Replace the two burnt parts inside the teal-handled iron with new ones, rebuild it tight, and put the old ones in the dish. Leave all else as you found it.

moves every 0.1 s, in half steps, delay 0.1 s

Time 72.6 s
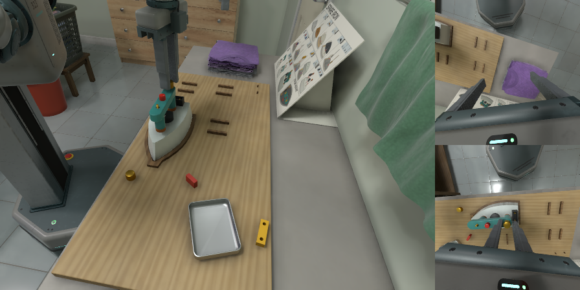C542 R470575386500600500554500584029e430489313 L499549478500600500472500596128e430497526

R497496499500572500500
hold
R498496501500510500470
hold
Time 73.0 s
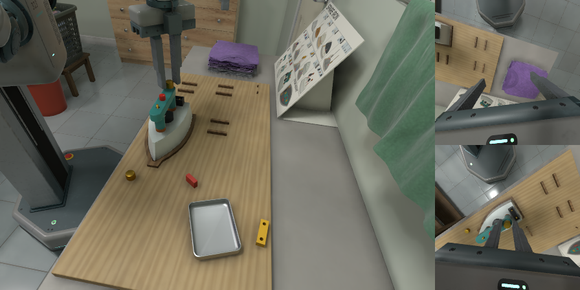C542 R470575386500600500577500564027e428487314 L499549478500600500472500596128e430497526

hold
hold
hold
R497498502500468500500
R497498502500426500500
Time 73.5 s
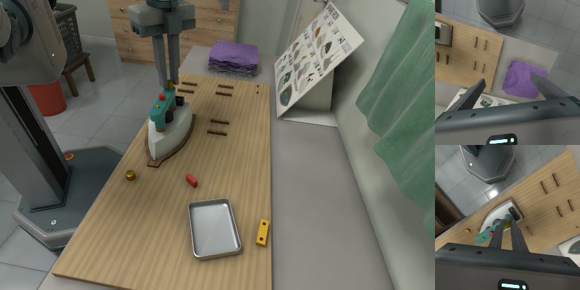C542 R470575386500600500576500565019e429487314 L499549478500600500472500596128e430497526

R497498502500386500500
R497498502500364500500e524544482
R498498504500356500500
R498498504500354500500
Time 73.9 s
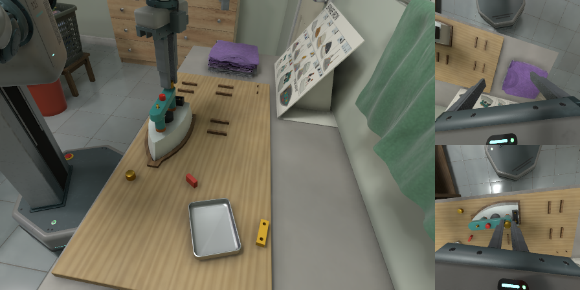C542 R470575386500600500520500598019e431492312 L499549478500600500472500596128e430497526

R498498504500354500500e520540487
R498498504500354500500
R498498504500352500500
R498498504500352500500e518536491
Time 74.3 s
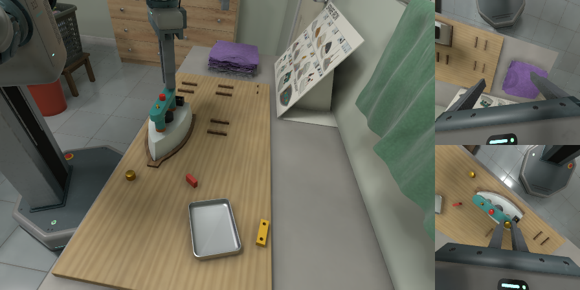C542 R470575386500600500437500578019e434498310 L499549478500600500472500596128e430497526

R498498504500352500500
R498498504500352500500
R498498504500352500500e515528493
R498498504502352499500
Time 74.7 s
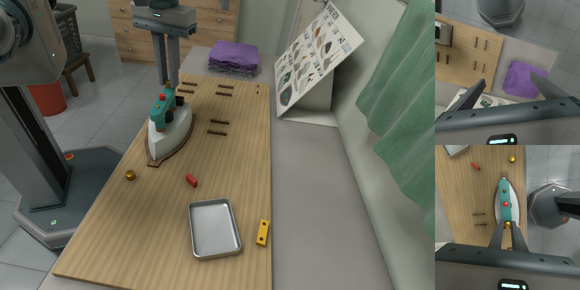C542 R470575386500600499402500519019e436502309 L499549478500600500472500596128e430497526

R496498505502354499500e515532493
R496498505500354500500
R496498505500352500500
R496498505501352502500e514530496
